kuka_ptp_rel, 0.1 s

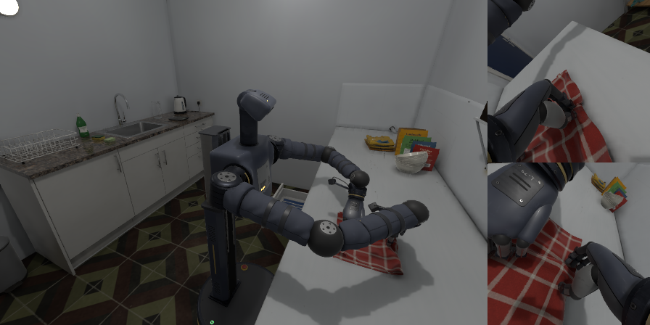R joints 81 9 -79 58 105 -66 -47, 607 59 916, 0 1 -100, 1 100 1, 42, tips 15 18 124, 21 76 125, 4 76 125, -13 76 121, -28 78 109. L joints 73 42 -78 107 97 -60 -32, 459 51 896, 0 -3 -100, 1 100 -3, 0, tips 16 -37 124, 22 -51 126, 4 -52 126, -12 -47 122, -28 -49 109. Torso joints 643. Base. Camera 411 -760 1525, -41 81 -41, 89 45 -1

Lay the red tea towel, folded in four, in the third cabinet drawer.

R: PTP_REL {A1 -0.28, A2 -0.21, A3 -0.05, A4 -0.17, A5 -0.18, A6 0.23, A7 -0.08}
R: GRIP(34.7)
R: SET_index({index_x 0.0, index_y -1.0, index_z 0.0})
